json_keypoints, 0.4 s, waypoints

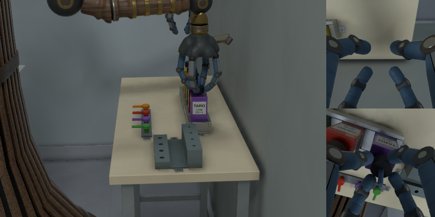R 636 -124 159, 0 5 -100, -46 -89 -5, 39, tips 0 -30 179, 30 -2 179, 4 29 178, -28 3 178. L 619 413 247, -1 0 -100, -70 71 0, 50, tips 0 35 178, 35 0 178, 0 -35 178, -35 1 178. Base. Camera 458 -1734 656, 3 94 -34, 100 -4 -1
{"right": {"points": [636.0, -130.1, 278.4, 649.8, -97.8, 159.9, 622.8, -149.9, 157.2], "thumb": [0.0, -29.7, 178.5], "index": [29.7, -1.9, 179.4], "middle": [4.3, 28.6, 178.1], "ring": [-28.1, 3.1, 178.2]}, "left": {"points": [619.4, 412.8, 367.1, 594.0, 437.3, 247.3, 643.1, 387.8, 247.0], "thumb": [0.0, 34.8, 178.4], "index": [34.8, -0.2, 178.3], "middle": [-0.3, -34.5, 178.3], "ring": [-34.8, 0.5, 178.2]}, "base": [0.0, 0.0, 0.000]}

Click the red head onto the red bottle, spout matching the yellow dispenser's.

{"right": {"points": [631.4, -127.3, 334.9, 644.3, -90.7, 216.6, 619.2, -152.1, 213.5], "thumb": [0.0, -32.9, 178.5], "index": [32.9, 0.0, 178.5], "middle": [0.1, 32.6, 178.2], "ring": [-32.7, 1.1, 178.2]}, "left": {"points": [619.2, 412.6, 367.3, 593.7, 437.3, 247.4, 643.1, 387.6, 247.1], "thumb": [0.0, 35.3, 178.6], "index": [35.7, -0.1, 178.2], "middle": [-0.2, -34.6, 178.3], "ring": [-35.0, 0.4, 178.1]}, "base": [0.0, -0.1, 0.000]}
